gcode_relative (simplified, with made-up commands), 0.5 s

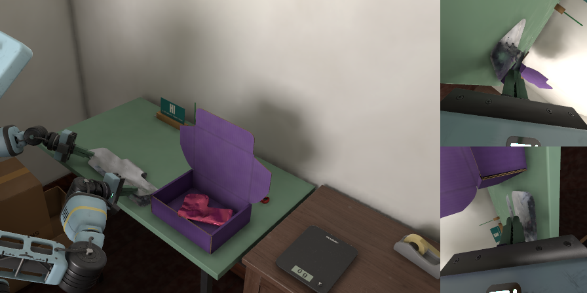R 598 11 54, 85 26 -46, -44 -15 -89, 2. L 524 277 51, 78 -54 -32, 44 12 89, 2. Base. Camera 279 -1079 1000, 42 71 -56, 87 -48 5

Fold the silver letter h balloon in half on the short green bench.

T1 G91 G1 X0.4 Y0.4 Z-0.6 A0.0 B0.0 C0.0 S4.3
T2 G91 G1 X0.7 Y0.4 Z-1.0 A0.0 B0.3 C0.2 S3.1
